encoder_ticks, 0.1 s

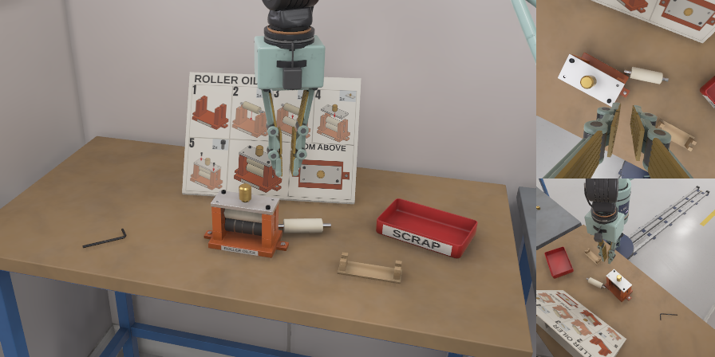R joints 46 34 100 0 46 22, 563 -559 205, 0 0 -100, -93 -37 0, 19. Torso joints 160. Camera 300 475 721, 25 -85 -46, -96 -28 0
2575,2440,3183,2049,2569,2294,19,160

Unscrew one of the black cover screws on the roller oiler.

2559,2463,3183,2050,2546,2292,19,159
